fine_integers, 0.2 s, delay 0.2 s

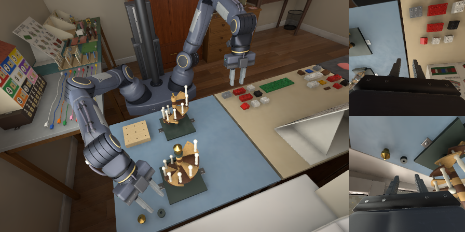R 741 -180 835, 45 35 -82, -61 79 0, 42. L 425 289 923, 20 -4 -98, 20 98 0, 32. Base. Camera 919 -126 1363, -67 16 -72, 32 94 -9
74110,-18027,83450,-8280,24195,2605,4241,42532,28878,92295,2964,29270,-258,3153,0,0,0

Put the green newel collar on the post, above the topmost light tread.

75809,-17810,78337,-8584,23739,2888,4241,42535,28875,92280,2963,29274,-269,3153,2,-1,1
